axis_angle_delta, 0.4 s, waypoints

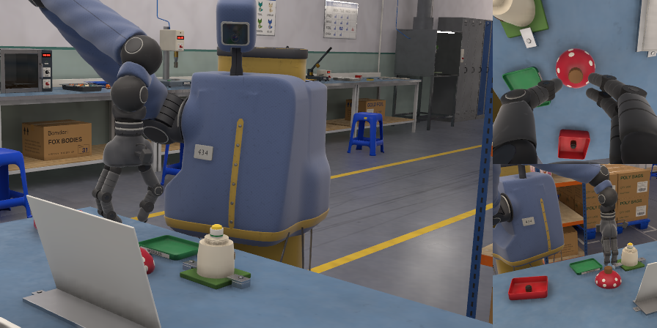R 676 39 923, 0 0 -100, 85 -53 0, 44, tips 0 -34 176, 15 33 178, -15 33 178. Camera 1955 883 1309, -90 -40 -17, -41 91 3

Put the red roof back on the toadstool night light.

position: 0.0 0.0 -4.5; gripper: 3.8; thumb: 0.0 0.3 0.1; index: 0.0 -0.4 0.0; middle: 0.0 -0.4 0.0
